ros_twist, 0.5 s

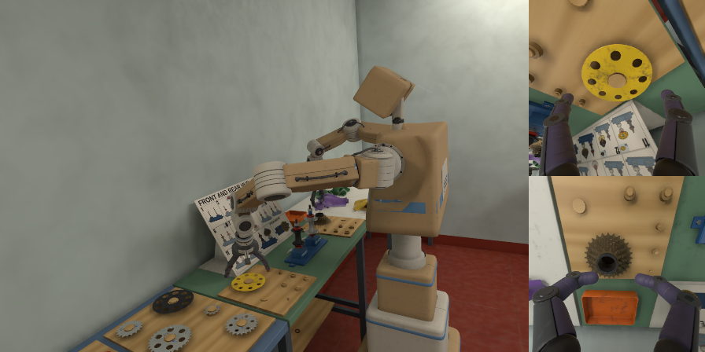R 476 -309 906, 0 0 -100, 3 100 0, 48, tips 0 -33 130, 0 32 130. L 481 333 864, 24 -25 -94, 73 68 0, 126, tips 0 75 146, 0 -74 147. Base. Camera -199 1174 1426, 54 -81 -20, -84 -53 -11

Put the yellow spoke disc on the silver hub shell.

right_twist: {linear: {x: 0.010, y: -0.031, z: -0.038}, angular: {x: 0.01, y: 0.01, z: 0.17}}
right_gripper: {position: 0.048}
right_thumb: {thumb_x: 0.000, thumb_y: 0.000, thumb_z: 0.000}
right_index: {index_x: 0.000, index_y: 0.000, index_z: 0.000}
left_twist: {linear: {x: -0.001, y: 0.000, z: -0.001}, angular: {x: 0.00, y: 0.00, z: 0.00}}
left_gripper: {position: 0.126}
left_thumb: {thumb_x: 0.000, thumb_y: 0.000, thumb_z: 0.000}
left_index: {index_x: 0.000, index_y: 0.000, index_z: 0.000}
cmd_vel: {linear: {x: 0.000, y: 0.000}, angular: {z: 0.000}}
